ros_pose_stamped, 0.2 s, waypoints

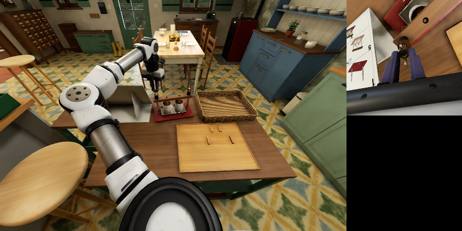R 830 77 222, 0 0 -100, -39 -92 0, 18. Base. Camera 250 -3 610, 68 -3 -73, -4 -100 0
pose: {position: {x: 0.8302, y: 0.0771, z: 0.2217}, orientation: {x: -0.980, y: 0.197, z: -0.001, w: 0.000}}
gripper: {position: 0.0179}
base: {forward: 0.0000, left: 0.0000, turn_left: 0.000}

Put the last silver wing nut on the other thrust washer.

pose: {position: {x: 0.8301, y: 0.0771, z: 0.2117}, orientation: {x: -0.980, y: 0.197, z: -0.001, w: 0.000}}
gripper: {position: 0.0000}
base: {forward: -0.0001, left: 0.0000, turn_left: 0.000}
